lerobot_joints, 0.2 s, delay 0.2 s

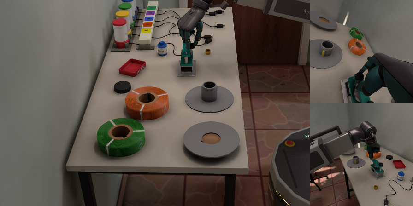R joints 3 106 89 24 -78 -40, 674 52 128, 0 0 -100, 79 61 0, 5, tips 14 29 121, 16 66 123, 7 32 71, -8 29 65, -17 31 57. Torso joints 489. Base. Camera 756 1606 954, 4 -82 -57, -100 0 -6
{"j1.pos": 3.1, "j2.pos": 106.2, "j3.pos": 89.2, "j4.pos": 24.0, "j5.pos": -77.5, "j6.pos": -40.2, "grip.pos": 5, "thumb_x.pos": 13.8, "thumb_y.pos": 29.4, "thumb_z.pos": 121.5, "index_x.pos": 15.8, "index_y.pos": 65.9, "index_z.pos": 122.7, "middle_x.pos": 6.8, "middle_y.pos": 32.3, "middle_z.pos": 70.6, "ring_x.pos": -7.8, "ring_y.pos": 29.1, "ring_z.pos": 64.6, "little_x.pos": -16.7, "little_y.pos": 31.3, "little_z.pos": 56.6, "t1.pos": 489.3, "forward.pos": 0.0, "left.pos": 0.0, "turn_left.pos": 0.0}

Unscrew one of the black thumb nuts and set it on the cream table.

{"j1.pos": 0.4, "j2.pos": 106.4, "j3.pos": 48.0, "j4.pos": 13.1, "j5.pos": -71.5, "j6.pos": -20.9, "grip.pos": 0, "thumb_x.pos": 15.9, "thumb_y.pos": 44.1, "thumb_z.pos": 116.3, "index_x.pos": 17.5, "index_y.pos": 50.0, "index_z.pos": 118.6, "middle_x.pos": 6.8, "middle_y.pos": 32.3, "middle_z.pos": 69.6, "ring_x.pos": -8.1, "ring_y.pos": 29.4, "ring_z.pos": 63.1, "little_x.pos": -16.6, "little_y.pos": 31.2, "little_z.pos": 57.3, "t1.pos": 489.3, "forward.pos": 0.1, "left.pos": 0.0, "turn_left.pos": 0.0}
